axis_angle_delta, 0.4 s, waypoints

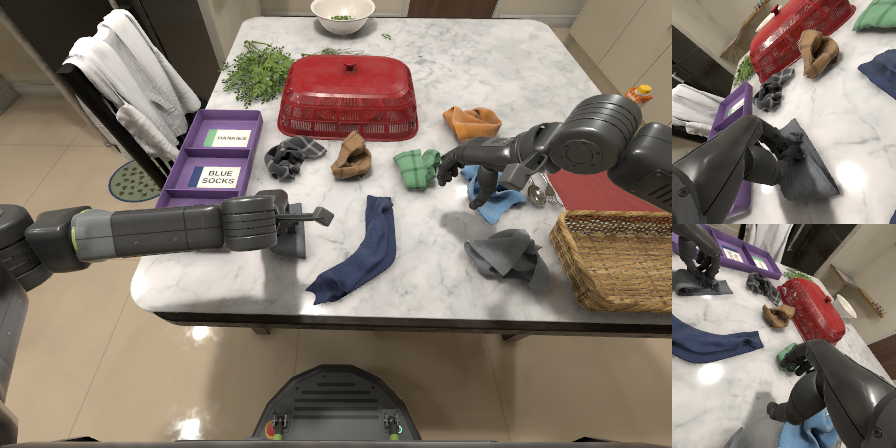R 464 -232 132, 0 0 -100, 82 57 0, 57, tips 15 11 124, 21 82 125, 4 83 125, -13 83 122, -27 85 109. L 445 112 33, 4 1 -100, -100 -8 -4, 2, tips 17 -42 123, 22 -60 125, 4 -58 125, -13 -54 121, -28 -56 109. Base. Head 0 52. Camera 107 -1 561, 55 0 -84, 0 -100 0

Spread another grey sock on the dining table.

right position: 0.0 0.0 0.0; gripper: 5.6; thumb: 0.0 0.0 0.0; index: 0.0 0.0 0.0; middle: 0.0 0.0 0.0; ring: 0.0 0.0 0.0; little: 0.0 0.0 0.0
left position: -0.4 -0.2 0.5; rotation: -0.10 0.99 -0.06 14.4; gripper: 0.0; thumb: 0.0 -1.0 -0.4; index: -0.1 1.0 -0.3; middle: 0.0 0.5 -0.2; ring: 0.0 0.1 0.0; little: 0.0 0.1 0.0
base: 0.0 0.0 0.0
head: -0.1 -0.1
